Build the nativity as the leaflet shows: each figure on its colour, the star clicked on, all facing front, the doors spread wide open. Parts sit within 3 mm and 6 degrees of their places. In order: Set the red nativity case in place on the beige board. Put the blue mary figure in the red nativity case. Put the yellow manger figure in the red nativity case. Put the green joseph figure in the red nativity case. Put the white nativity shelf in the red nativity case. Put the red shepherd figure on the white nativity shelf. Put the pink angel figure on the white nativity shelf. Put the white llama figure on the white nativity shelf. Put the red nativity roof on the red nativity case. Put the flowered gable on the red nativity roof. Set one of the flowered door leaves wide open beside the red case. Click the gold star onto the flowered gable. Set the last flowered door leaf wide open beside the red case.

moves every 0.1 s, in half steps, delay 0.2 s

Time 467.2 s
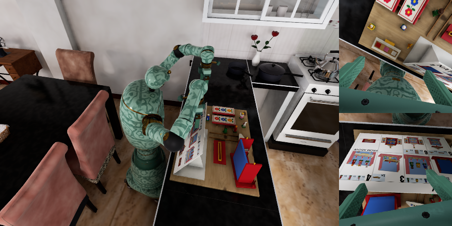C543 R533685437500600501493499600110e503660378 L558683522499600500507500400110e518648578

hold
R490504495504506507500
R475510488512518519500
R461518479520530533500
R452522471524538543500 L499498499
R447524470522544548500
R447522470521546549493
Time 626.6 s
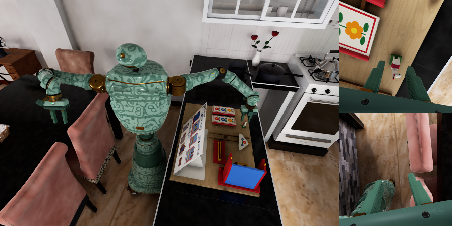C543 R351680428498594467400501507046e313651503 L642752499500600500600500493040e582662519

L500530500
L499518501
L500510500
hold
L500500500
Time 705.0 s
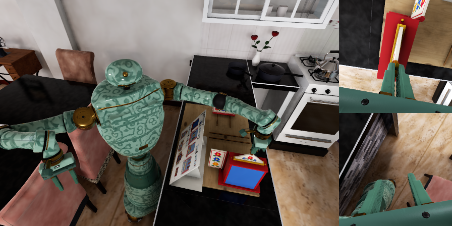C543 R398680339517594471414500450046e325651380 L601693386501600502526497597005e569660447

hold
hold
L500500500500500500515
L499500501
L499500501500498500500
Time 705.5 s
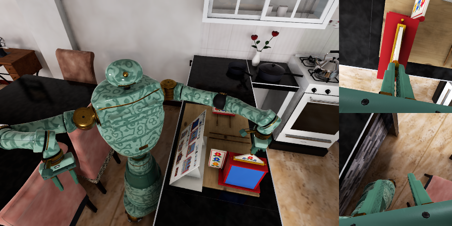C543 R398680339517594471414501450046e325651380 L601693386501600502526497597017e569660447

hold
L500498500500500500500
L500486500
L499470501
L491458503500496503500
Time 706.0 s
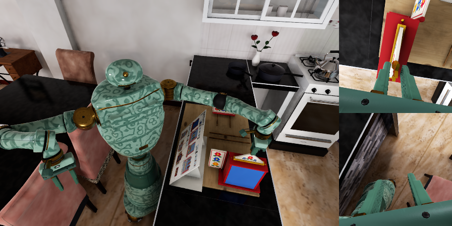C543 R398680339517594471414500450046e325651380 L601692386501600502525497597020e569660447

L484452504501488507500e494458500
L466460507502472514500e501456510
L446472512502458523500
L431482517503448527500
L426488517504442531503
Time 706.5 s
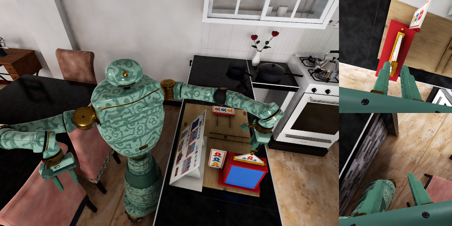C543 R398680339517594471414501450046e325650380 L594682387492600503507498600020e569650448

L423492514504440534500
L423496514503438535500
L423504514503438535500e519530556
L423508514504440534503e518540557
L425514513504440534500e512540563
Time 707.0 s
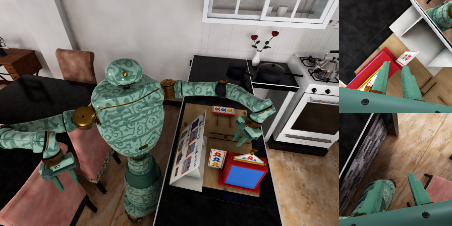C543 R398680339517594471414501450046e325651380 L574681391465594493455490589023e573650461

L426518511504440534500
L426528511503440535500
L429534512502440534504
L430536510503440533500
L433538510503442533500
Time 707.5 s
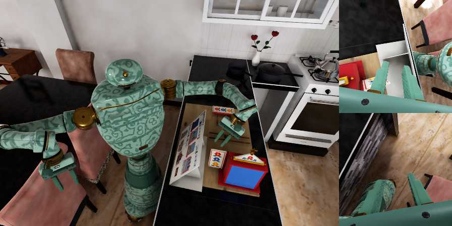C543 R398680339517594471414501450046e325651380 L555687394449581472421469553030e576660480

L445536508500450527500
L459528506501462521500
L476516503501478513500
L491506503500492506503
L499500501
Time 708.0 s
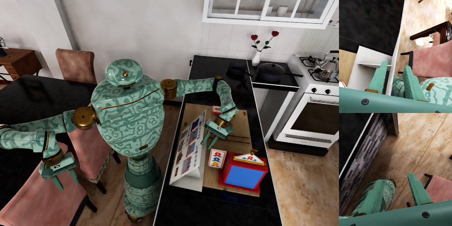C543 R398680339517594471414501450046e325651380 L542695396448571453415450519030e574663494

hold
hold
hold
L493512493
L484524485500502497500
L477534478
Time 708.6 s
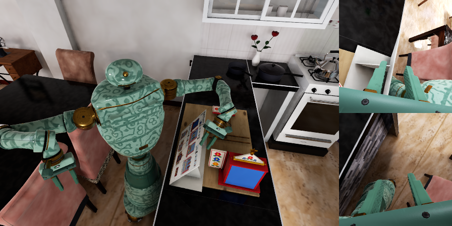C543 R398680339517594471414500450046e325651380 L541696396448571453415450519033e574664494

L475536476
L478532479
L482526484
L488518490
L492510494
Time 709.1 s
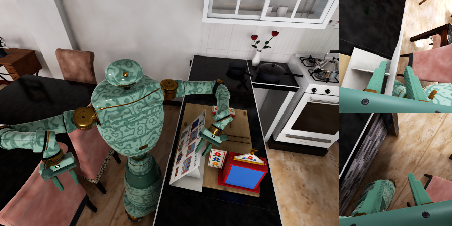C543 R398680339517594471414500450046e325651380 L535704390448572453415451519033e575667488

hold
hold
L500498500500500500467
hold
L500500500
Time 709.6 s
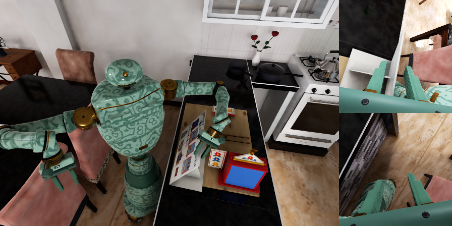C543 R398680339517594471414500450046e325651380 L534706389448572453415451519024e575667487

hold
L501500501
L501500507
L502500514
L505500523
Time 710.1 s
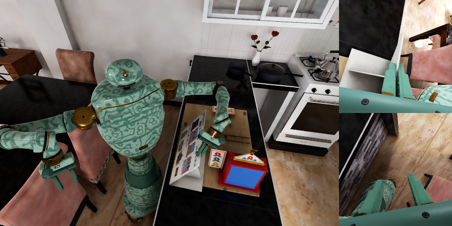C543 R398680339517594471414501450046e325651380 L534706390447571454416450519003e575667487

L506500527
L506500530
L506500530
L506500530
L506500530
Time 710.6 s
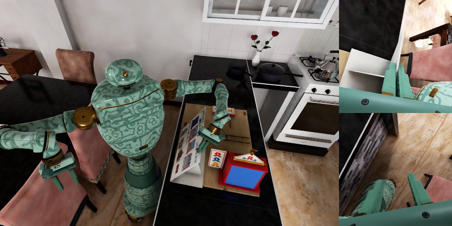C543 R398680339517594471414501450046e325651380 L536705396447571453415450519003e574666494

L506500530
L506500530
L506500527
L505502526
L505502520
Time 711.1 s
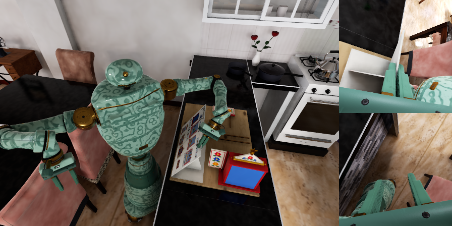C543 R398680339517594471414501450046e325651380 L537705404447571453416450519003e572665502

L504500516
hold
hold
hold
L501500501500500497523
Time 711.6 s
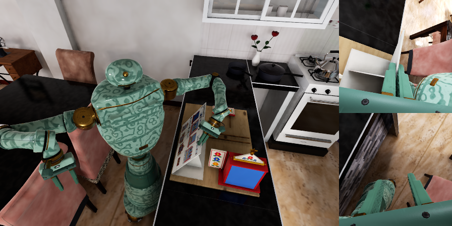C543 R398680339517594471414500450046e325651380 L538705407447571453416450519003e571664505

hold
L500500500
hold
L501498501
L508488509
L516476518
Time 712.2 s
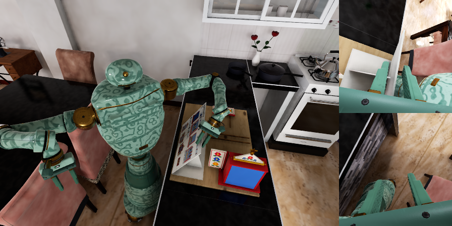C543 R398680339517594471414500450046e325651380 L538706407448572453415451519026e571664505

L527464526499502499500
L537458534497504494500
L552460550495506483500
L567468566491510470500
L580476584487516457500e459490571
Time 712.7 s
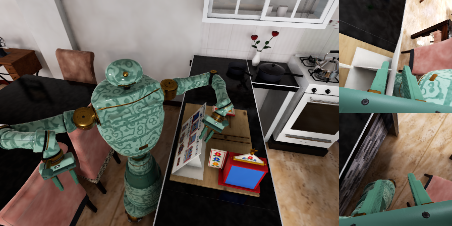C543 R398680339517594471414501450046e325651380 L545698413450573453414454521026e567661513

L589484592486520450506
L590492600489522447500
L588498604492522445515
L584506608495524445500
L577518612499524443509e431518561
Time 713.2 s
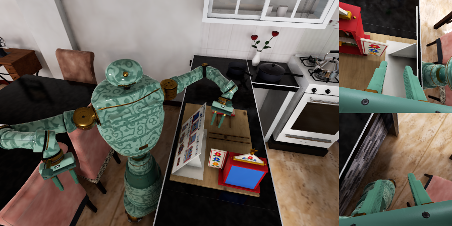C543 R398680339517594471414501450046e325651380 L567693436474583450408495539041e553659532

L569528613502524443500e429530555
L562538614505526444510e423542552
L554548614508526444500e420552547
L545556613510524447509e417562537
Re500500500 L537564610513524447500e413576526
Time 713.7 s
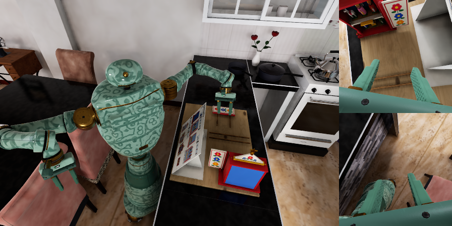C543 R398680339517594471414501450046e325651380 L586699465506587452428537559060e534667547

L532568604516522450509e415586514
L522562586516518458500
L516556570514516465500e435548503
L511546556512514469509e445450523
L510540548514510474500e465368533
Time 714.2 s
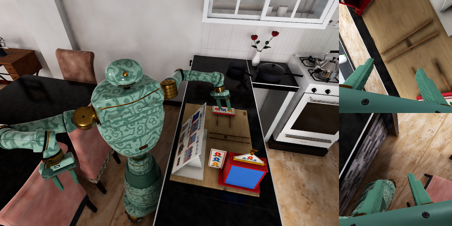C543 R398680339517594471414500450046e325651380 L594715491533584457462554575078e513686551

L508536547514508476507e481358523
L508538550512510475500e493394507
L509544557515510472505e494430500
L512556568521512467500e494460500
L513566581524514461505e497492500
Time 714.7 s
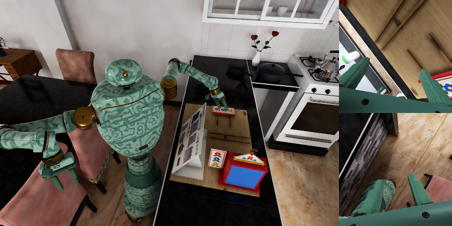C543 R398680339517594471414501450046e325651380 L596726504548579462483551584099e508658555

L515574590530516459500e499516501
L519580600536514456506e508534500
L523578601538514456500e503554500
L526572599538514459500e493580498
Re500500500 L525560586532510467500e493582495
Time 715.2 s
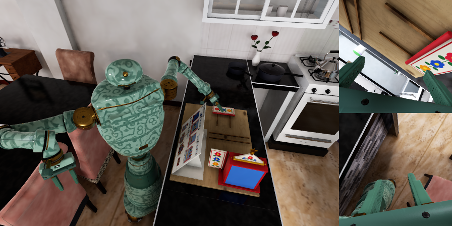C543 R398680339517594471414501450046e325651380 L601744527570566472510529595110e509662555

L519546564524506475500e500568492
Re500500500 L510524534515502486500e497538494
L504508513e496514498
L501500501501498499500e494506500
hold
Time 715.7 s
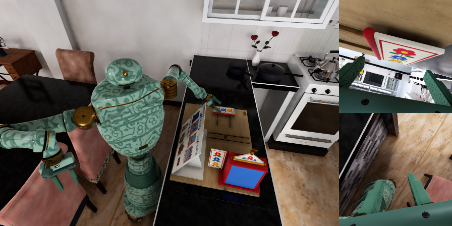C543 R398680340517594471414500450046e325651380 L605756543582554480522504598110e509675554

L500500500
L501504501
L507510496500500503500
L513518491501500504500e512516495
L523524490501500504500e516530491
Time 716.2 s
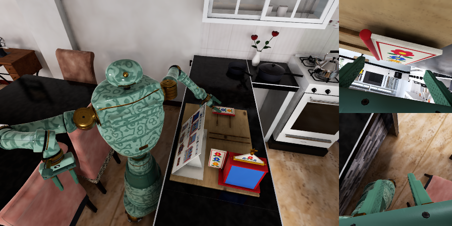C543 R398680339517594471414501450046e325651380 L606756543582554480521504598110e510676554

L532526490e524532488
L529520493e524524488
L517512495e514518492
L507504499e504512496
Le501508499
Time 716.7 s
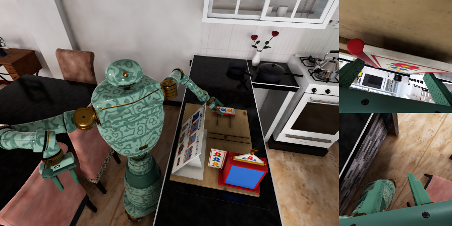C543 R398680339517594471414500450046e325650380 L612762541581555481521504598110e515682551

L500500500
hold
hold
L500500500500500500476
hold
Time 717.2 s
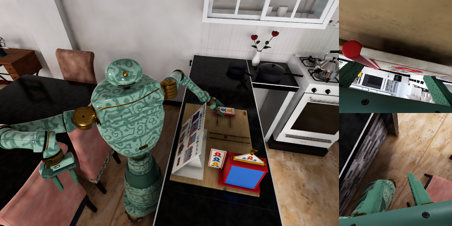C543 R398680339517594471414500450046e325651380 L613763540581556481521504598110e515683551

hold
hold
L500498500
L500486500
L500472500
L499466501
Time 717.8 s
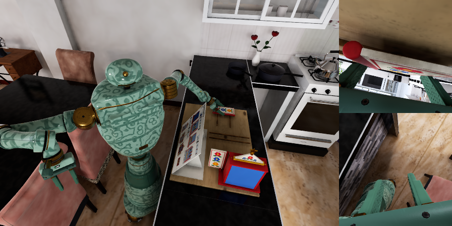C543 R398680339517594471414500450046e325651380 L613762540581556481521504598098e515683551

L500468500
L500478500
hold
hold
hold
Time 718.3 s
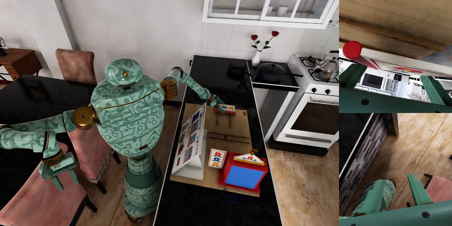C543 R398680339517594471414500450046e325651380 L613756541581556481521504598098e513678553

hold
L501500499
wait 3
L508492500494488505500
L518486502488476511500
L527482502484466518500
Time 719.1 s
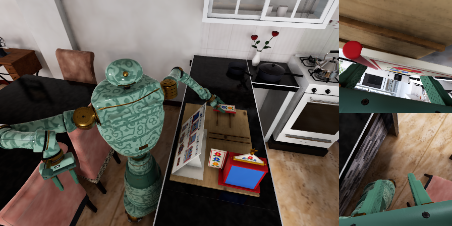C543 R398680339517594471414500450046e325651380 L613756541581556481520504598098e513679552

L532478503479458522500e513518493
L535472503474452524500e528494495
L537466501469450526500e541482494
L535462500468450527500
L533458497465448530500
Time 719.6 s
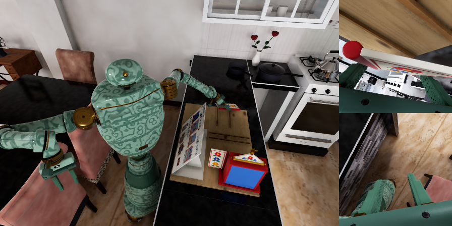C543 R398680339517594471414500450046e325651380 L621750541573568498482523596098e517681551

L530456491463450531500e560458485
L525454485461452531500e557462482
L518450481459454532500e553464481
L507446475458456534500e547468481
L496444466455460537500
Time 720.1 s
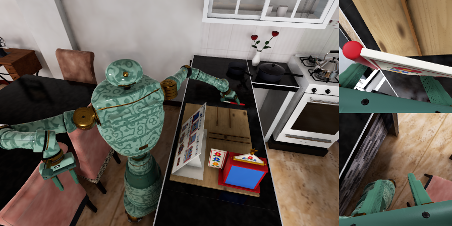C543 R398680339517594471414500450046e325651380 L629739539551586501434539565098e533671547

L485444460453464538500
L471448454453468541500
L457452447452472542500e513490491
L444456443452480545500e512496492
L437460444452486545500
